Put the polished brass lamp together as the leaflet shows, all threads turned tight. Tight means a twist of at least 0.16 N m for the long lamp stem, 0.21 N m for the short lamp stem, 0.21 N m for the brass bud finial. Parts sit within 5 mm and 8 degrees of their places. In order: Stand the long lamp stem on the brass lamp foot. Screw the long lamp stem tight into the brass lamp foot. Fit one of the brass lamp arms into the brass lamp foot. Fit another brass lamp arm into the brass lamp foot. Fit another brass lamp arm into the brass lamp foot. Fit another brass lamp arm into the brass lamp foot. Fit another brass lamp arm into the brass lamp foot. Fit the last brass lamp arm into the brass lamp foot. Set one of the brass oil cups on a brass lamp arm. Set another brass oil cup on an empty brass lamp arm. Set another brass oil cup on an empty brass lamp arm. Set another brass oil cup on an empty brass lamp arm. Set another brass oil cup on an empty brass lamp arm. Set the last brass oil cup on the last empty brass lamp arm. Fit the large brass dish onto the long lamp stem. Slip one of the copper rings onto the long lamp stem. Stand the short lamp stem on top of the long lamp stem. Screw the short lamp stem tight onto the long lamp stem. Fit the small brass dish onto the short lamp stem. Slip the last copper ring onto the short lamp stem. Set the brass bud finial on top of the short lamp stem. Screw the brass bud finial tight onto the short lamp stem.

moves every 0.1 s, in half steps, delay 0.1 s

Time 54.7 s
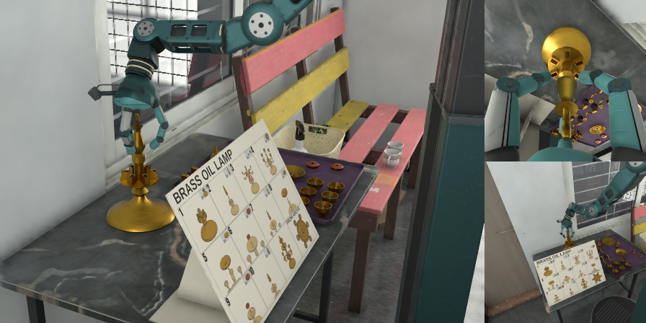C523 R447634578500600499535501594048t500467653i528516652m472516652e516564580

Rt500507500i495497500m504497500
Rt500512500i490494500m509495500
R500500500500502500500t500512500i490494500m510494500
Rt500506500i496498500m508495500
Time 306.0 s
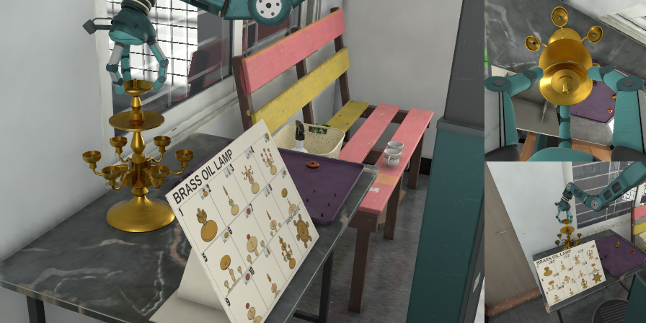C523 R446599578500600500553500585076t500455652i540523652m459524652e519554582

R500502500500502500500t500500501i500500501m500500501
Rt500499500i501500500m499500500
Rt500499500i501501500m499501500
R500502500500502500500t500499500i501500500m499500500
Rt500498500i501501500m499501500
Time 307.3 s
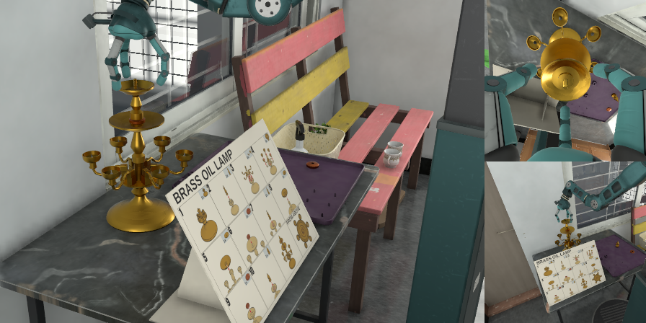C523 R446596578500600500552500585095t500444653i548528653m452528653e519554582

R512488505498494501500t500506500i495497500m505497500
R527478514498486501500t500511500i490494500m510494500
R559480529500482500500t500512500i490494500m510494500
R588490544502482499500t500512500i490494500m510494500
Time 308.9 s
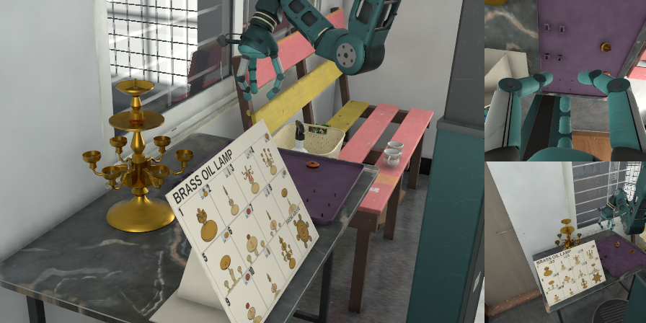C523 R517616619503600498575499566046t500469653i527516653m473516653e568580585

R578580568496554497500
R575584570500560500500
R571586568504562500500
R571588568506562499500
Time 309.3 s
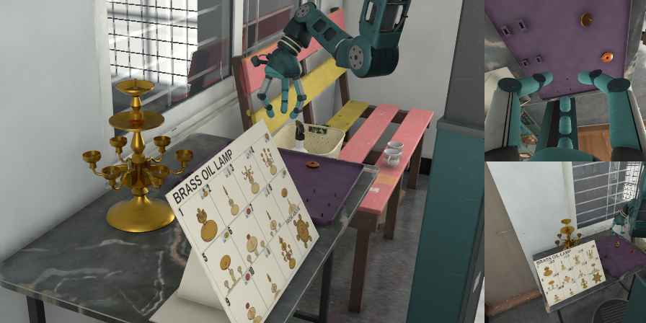C523 R534633634503600493595500530047t500469653i528516653m473516653e576582584

R570590566507562501500
R568592567507562501500
R567592563509560500500
R561588557508554498500
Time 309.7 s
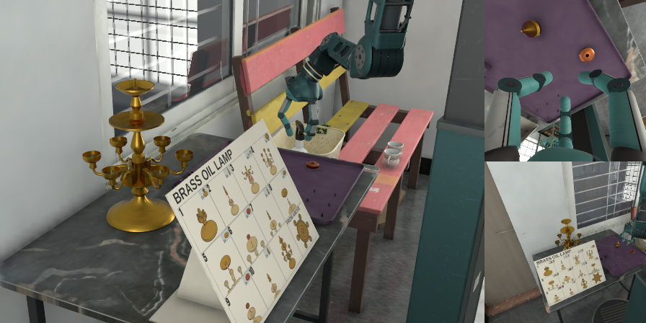C523 R549653648500600496599500485047t500469653i528516653m473516653e579582584

R544578539508538498500
R524562522506520499500
R509536509504508498500
hold
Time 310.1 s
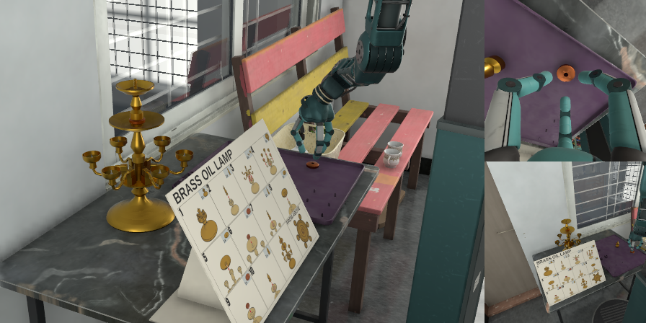C523 R557668655499600499592500462047t500469653i528516653m473516653e580581589

hold
hold
R500510500
R500520500
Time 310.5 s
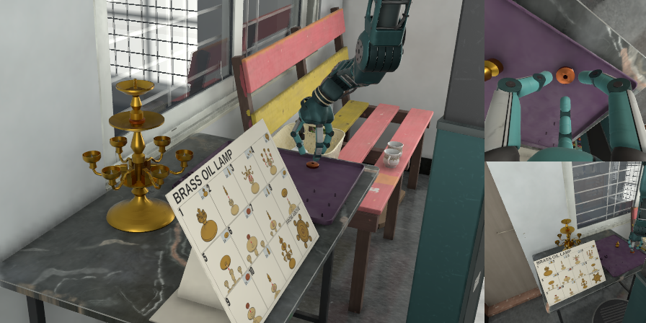C523 R557669655500600500592500461047t500469653i528516653m473516653e580581590

R500526500
R500528500
R500526500
R500520500
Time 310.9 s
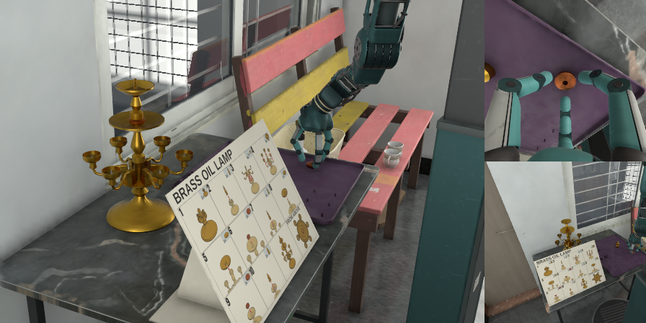C523 R557674655500600500592500461047t500469653i528516653m473516653e580580593

hold
hold
R500500500
hold
hold
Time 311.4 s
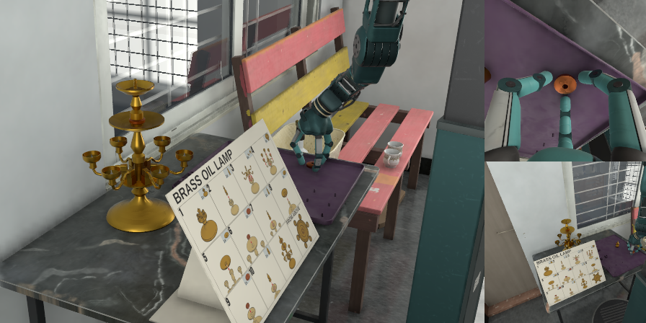C523 R557676655500600500592500461047t500469653i528516653m473516653e579579596

Rt500503500i497498500m503498500
Rt500509500i493496500m508496500
Rt500512500i489494500m511494500
Rt500502499i497498499m503498499
Rt500505497i492496496m508496496
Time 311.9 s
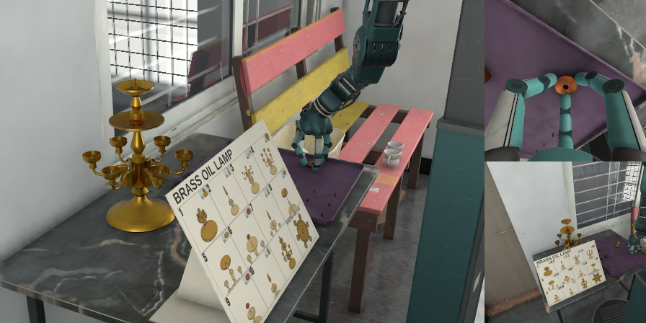C523 R557676655500600500592500461033t500476653i522513653m479512653e579579596

Rt500511494i485492492m515492492
Rt500515493i482489490m518490490
Rt500514494m517490491
Ri483490491
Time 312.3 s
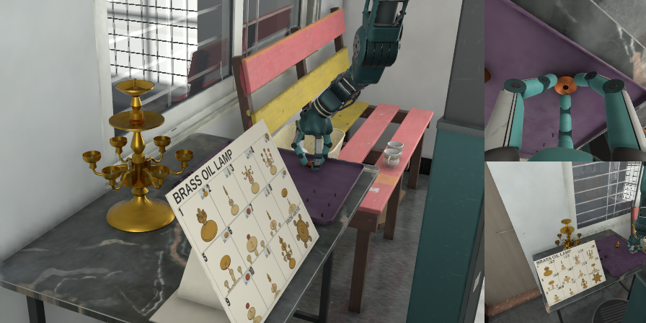C523 R557676655500600500592500461030t500477651i521512652m480512652e579579596

hold
hold
R496482500500498500500
R488464495500492500500
R463448480498476501500
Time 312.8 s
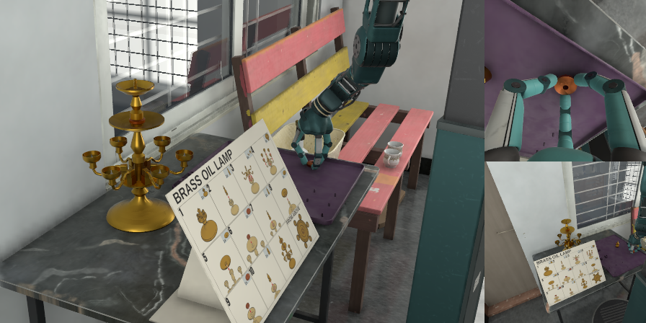C523 R557675655500600500592500462030t500477651i521512651m480511651e579579595

R435436467495458503500
R414432457494442501500
R405432451494432501500
R400432447492428502500
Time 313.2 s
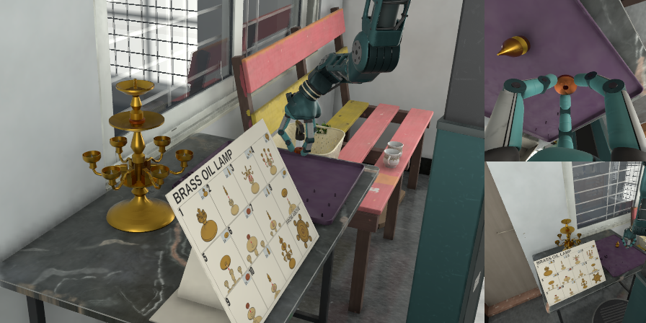C523 R544662649500600498599500490030t500477651i521512651m480511651e578581589

R402430446494428501500
R403428443496430500500
R405426442496434502500
R406426439495436503500
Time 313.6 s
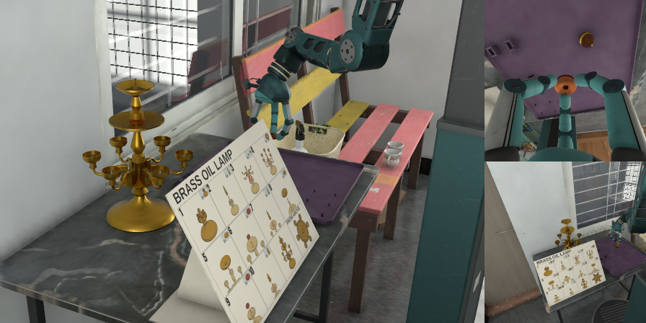C523 R523647637502600495591500541030t500477651i521512651m480511651e571580591

R406426439496438502500
R406426439498444501500
R409424438498448501500
R410424435498452501500
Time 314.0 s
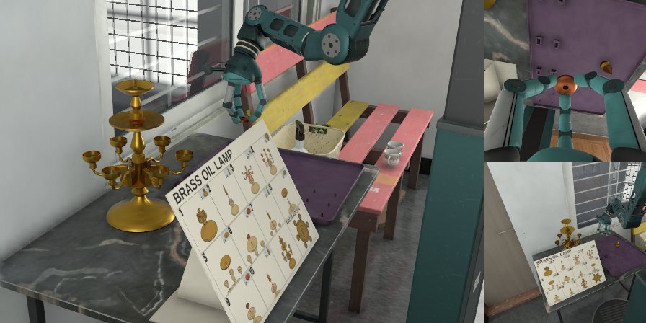C523 R504631624504600495564501577030t500477651i521512651m480511651e559576594

R410424435498458501500
R412424434498468501500
R412426434499474503500
R414426433499480503500
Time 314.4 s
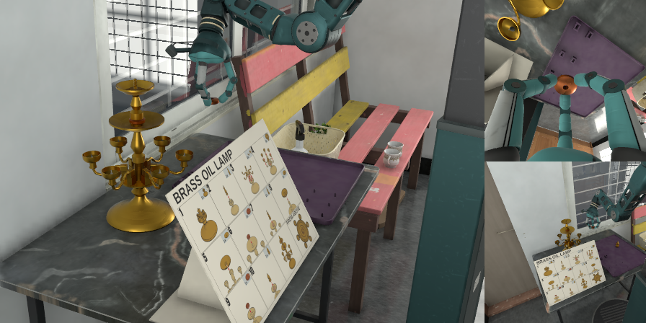C523 R485615610505600497538501593030t500477651i521512651m480511651e543570594

R413426431500484504500
R417424431500484504500
R421424430502484504500t500513495i483489492
R423426429502486504500i483489492
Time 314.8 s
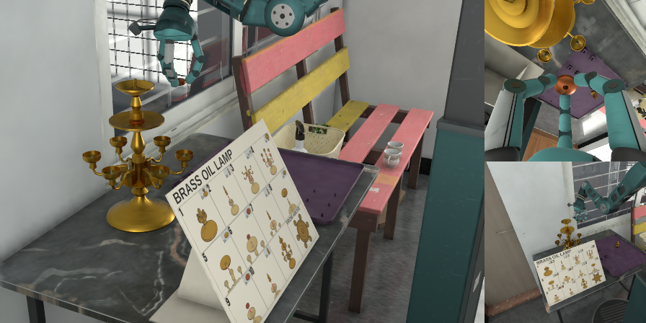C523 R466599595504600498524501597030t500477651i521512651m480511651e527560591

R427434429503488505500i483489492
R447468446501490506500i483489491m516490492
R468502467500494504500i483489491m516490492
R487510486i483489491m516490492
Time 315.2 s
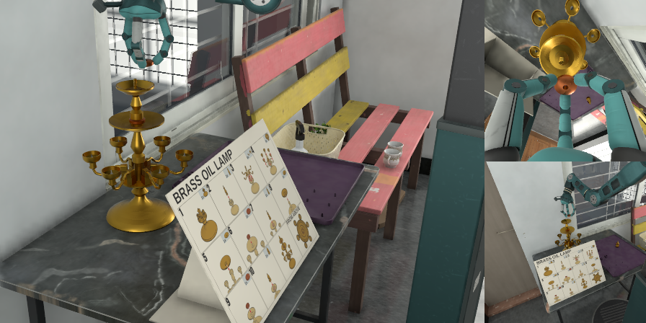C523 R451587581501600500515500599030t500477652i521512652m480511651e515548585

Ri483489491m516490492
Ri483489491m516490492
Ri483489491m516490492
Ri483489491m516490492
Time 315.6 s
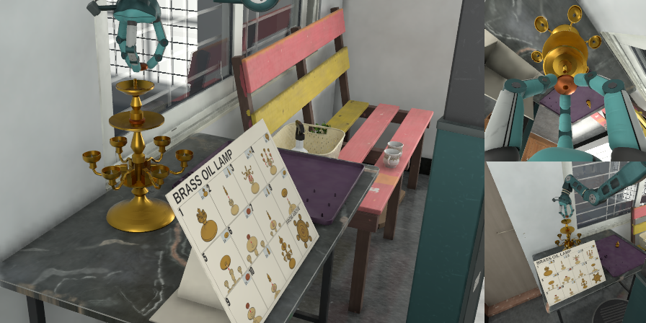C523 R449588579500600500514500599030t500477652i521512652m480511652e514547584

Ri483488491m516490492
R496504497i483488491m516490492
R490510494i483488491m516490492
R488514493i483488491m516490492
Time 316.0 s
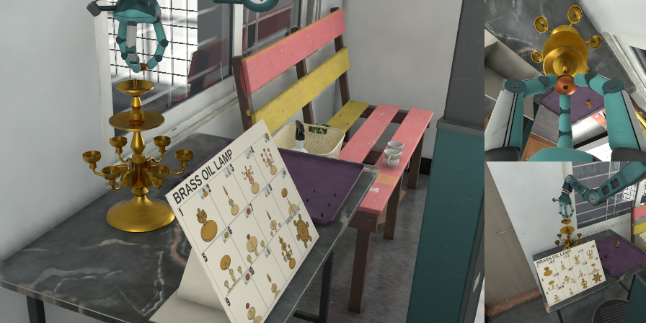C523 R449588579500600500514500599030t500477652i521512652m480511652e514547584

R488516495i484488491m516490492
R492512497i484488491m516490492
R496510497i484488491m516490492
R500508500i484488491m516490492
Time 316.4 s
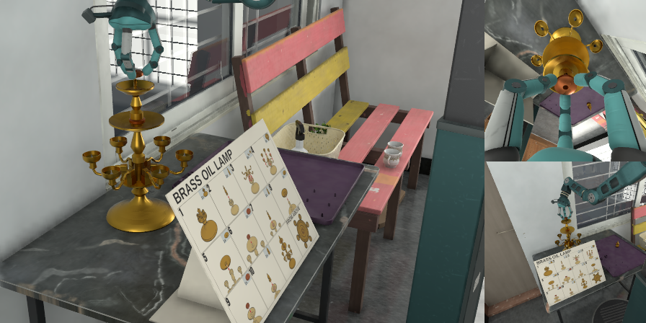C523 R446592578500600500514500599030t500477652i521512652m480511652e513546584

R500510500i484488491m516490492
R500508500i484488491m516490492
Ri484488491m516490492
Ri484488491m516490492
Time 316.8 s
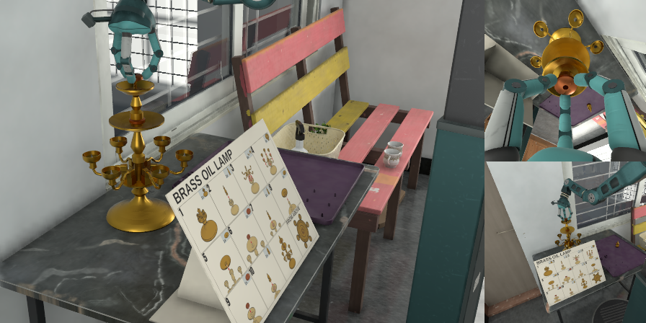C523 R446594578500600500514500599030t500477652i521512652m480511652e513546583

Ri484488491m516490492
Ri484488491m516490492
Ri484488491m516490492
R500500500i484488491m516490492
R500508500i484488491m515490492
R500518500i484488491m515490492
R500520500i484488491m515489492
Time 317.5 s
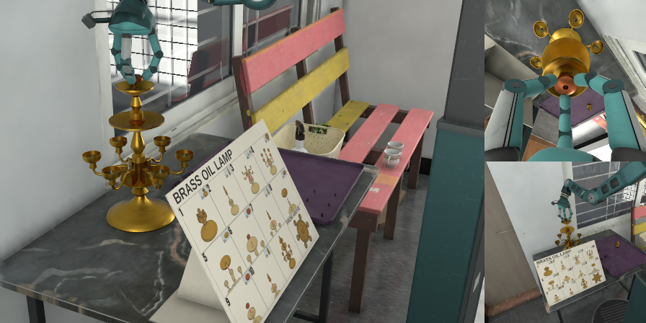C523 R446595578500600500514500599030t500477652i521512652m480512652e513546583

R500516500i484488491m515489492
R500510500i484488491m515489492
R500506500i484488491m515489492
Ri484488491m515489492
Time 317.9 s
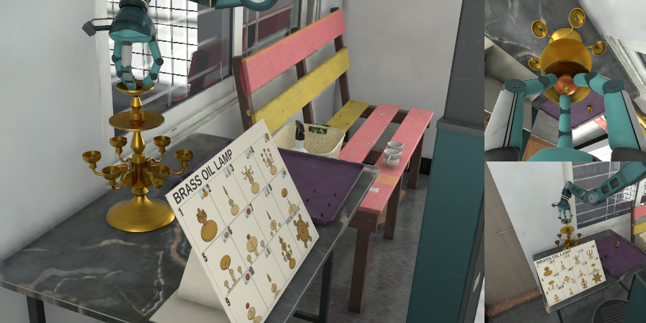C523 R446598578500600500514500599030t500477652i521512652m480512652e513547583

Ri484488491m515489492
Ri484488491m515489492
Ri484487491m515489492
Rt500510496i488490493m512492494
Rt500503499i496497498m504497498
Rt500499500i501500500m499500500
R500500500500502500500t500499500
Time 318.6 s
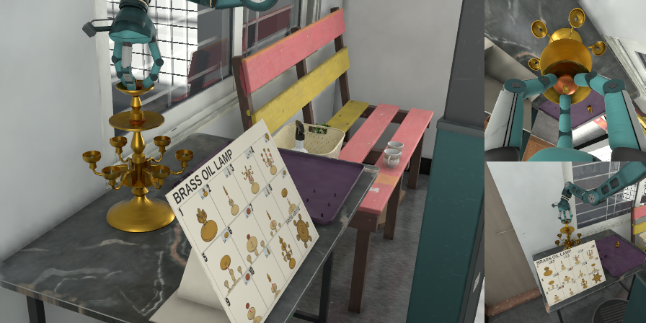C523 R446598578500600500514500599032t500476652i522512652m479512652e513547583

Rt500498500i501501500m499501500
Rt500498500i502501500m498501500
R500496500500502500500t500497500i503502500m497502500
R503480501i502501500m498501500
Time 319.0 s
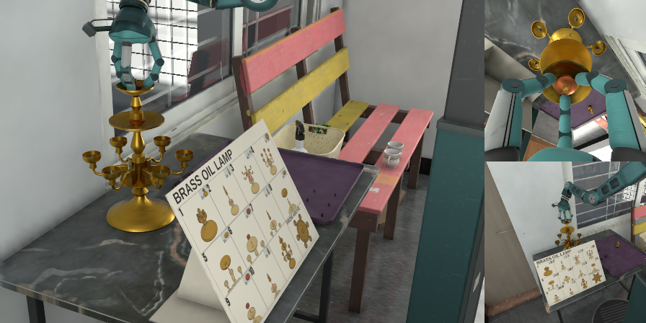C523 R446598578500600500515500599037t500474652i523514652m477513652e514547583

R507464505501502502500t500498500m498501500
R536466532500508500500t500498500i501500500m498501500
R568480560496516497500
R586504580497526495500
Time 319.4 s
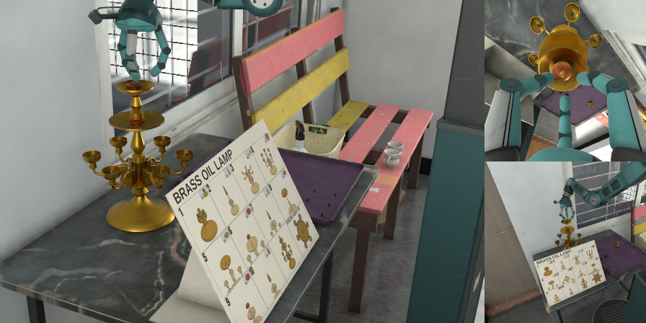C523 R451592582499600500520500598042t500471652i525515652m475515652e516550585

R592526586500538496500
R592542586500548496500
R590552583502554495500
R588556579502562495500
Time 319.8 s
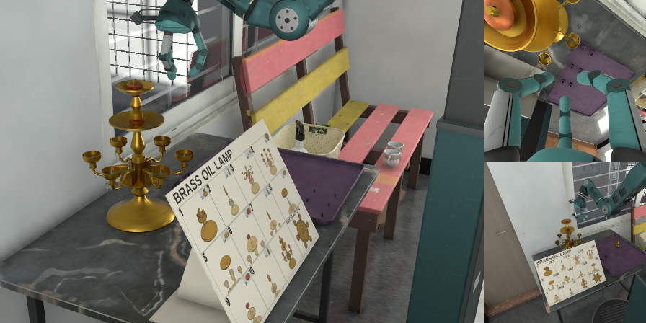C523 R471598601502600498548501588043t500470652i526515652m474515652e532563591

R585558578500568496500t500499500
R584562579501572497500
R584564579503576496500i501500500
R581568578503578496500
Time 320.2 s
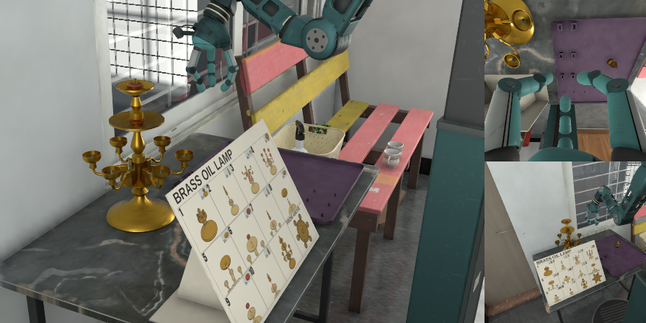C523 R489611618503600497585499552043t500470652i526515652m474515652e551574592

R576572578504580498500
R574576577504578498500
R569580577504576498500
R567582576506574499500
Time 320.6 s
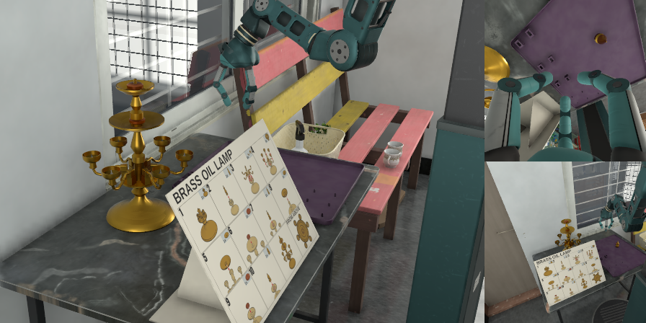C523 R506627634503600496600497496044t500469652i526515652m474515652e565579589

R564586576506572499500
R560590573507566501500
R553588567508558503500
R536578547505540502500
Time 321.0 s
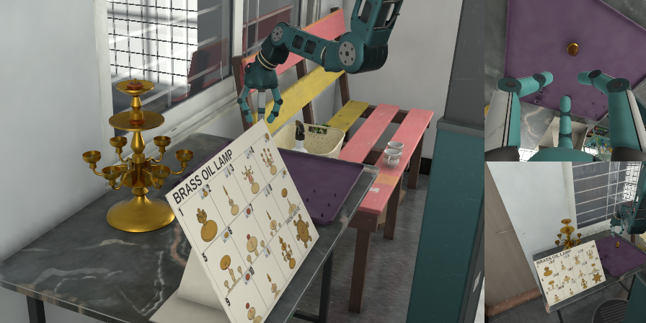C523 R520646650501600497585498447044t500469652i526515652m474515652e570580588

R519560524504520500500
R506536508504508500500
hold
hold
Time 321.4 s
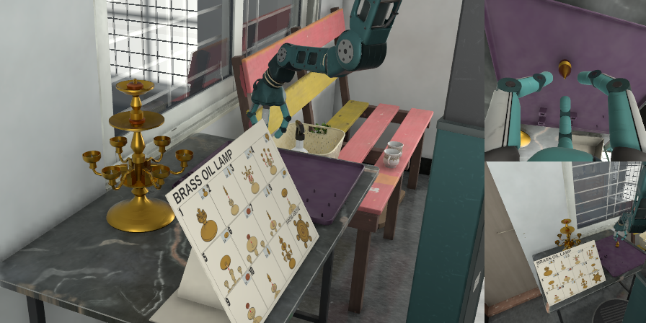C523 R523656655500600500575500434044t500469652i526515652m474515652e570580590

hold
R498514501
R499532503
R499548503
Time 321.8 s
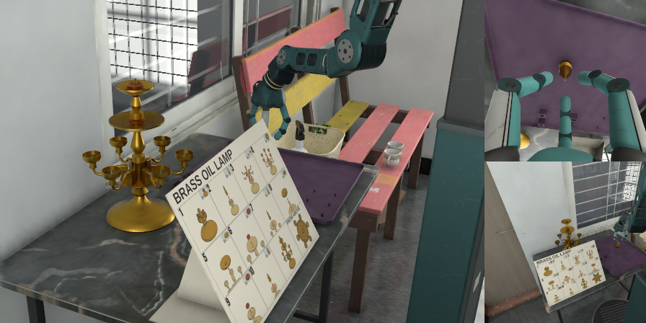C523 R523659655500600500576500435044t500469652i526515652m474515652e570580590

R500558500
R500562500
R498558501
R498542501
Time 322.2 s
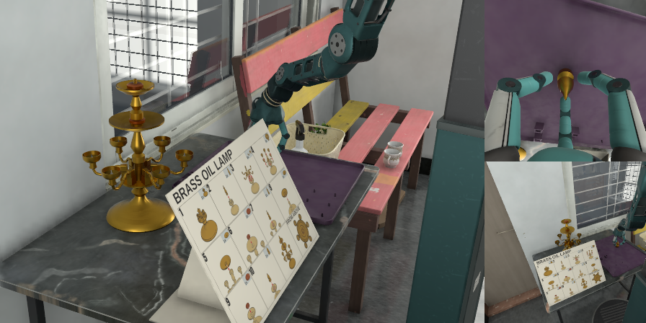C523 R523671656500600500576500435044t500469652i526515652m474515652e566577596

R500526500
R502512499
hold
hold
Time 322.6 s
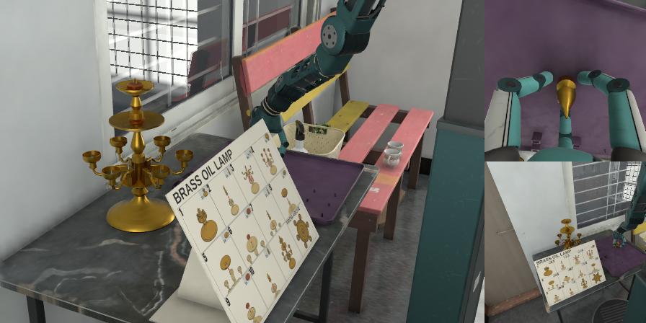C523 R523676656500600500576500435044t500469652i526515652m474515652e563574602

hold
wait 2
Rt500505500i496498500m504498500
Rt500510500i491495500m509495500
Rt500511500i490494500m509495500
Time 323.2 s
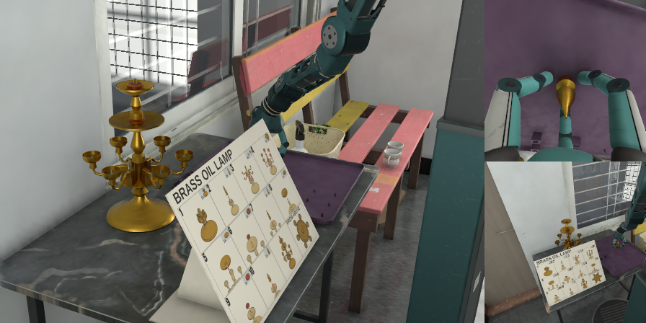C523 R523676656500600500576500435043t500470652i526515652m475515652e563575602

Rt500511500i490494500m510494500
Rt500506497i491495496m509495496
Rt500517490i477487484m524486484
R500502500t500528481i464479470m536479470
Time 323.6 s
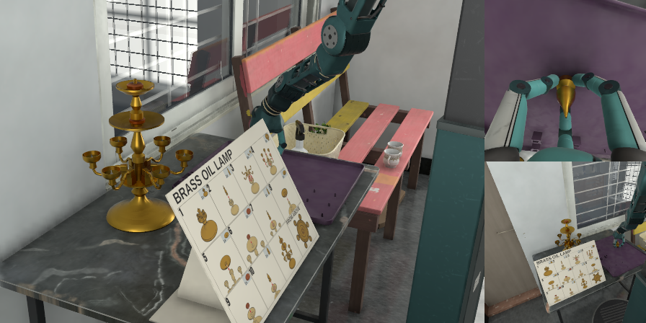C523 R523676656500600500576500435025t500480653i518511653m482511653e563575602

Rt500530480i463479468m537479468
Rt500528482m536480470
hold
hold
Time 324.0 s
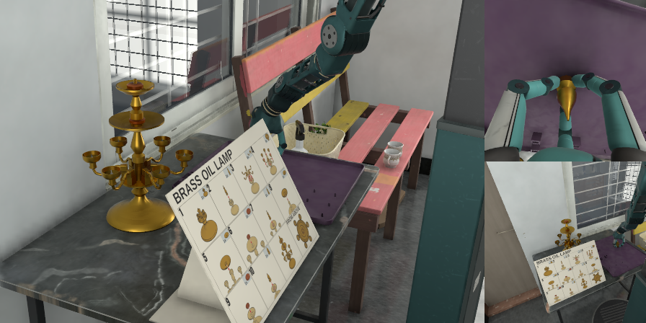C523 R523676656500600500576500435021t500482650i517510651m484509651e563574602

R496480497499498498500
R488460493499492498500
R467438474496478497500
R445420456494462496500
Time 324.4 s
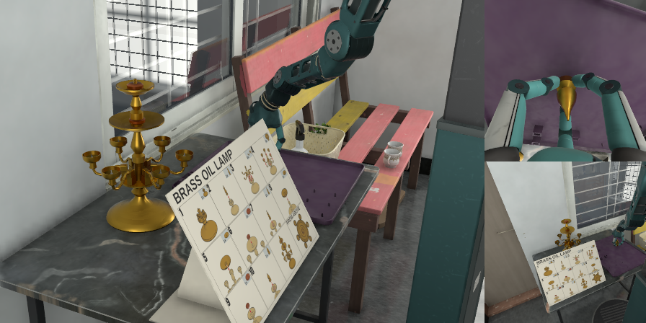C523 R521671654501600500579499438021t500482650i517510651m484509651e565576598

R427412442493446495500
R416414434491434495500
R413412431492426497500
R414410429494422501500
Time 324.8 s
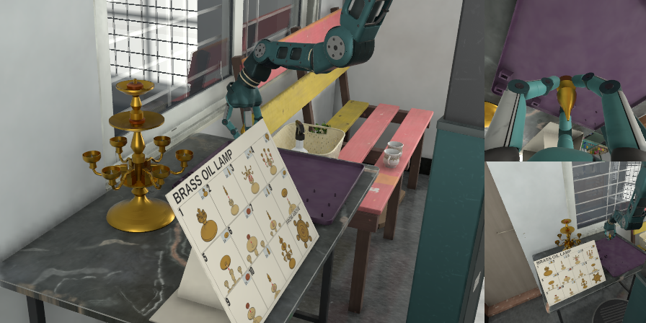C523 R506652641505600496597494476021t500482650i517510651m484509651e564578592

R419410426494422501500
R423410424494420501500
R424406422495418503500
R425406421495420503500
